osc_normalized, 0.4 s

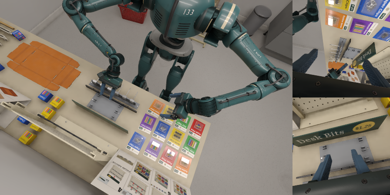R 505 -155 108, 64 0 -76, 0 -100 0, 48. L 428 166 189, 1 -63 -77, 100 1 1, 110. Base. Camera 739 137 878, -39 -11 -91, -46 88 9

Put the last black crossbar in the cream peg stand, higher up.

[-0.160, 0.001, -0.180, 0.001, 0.004, 0.000, 0.12, 0.000, 0.000, 0.000, 0.000, 0.000, 0.000, -1.00, 0.000, 0.000, 0.000]
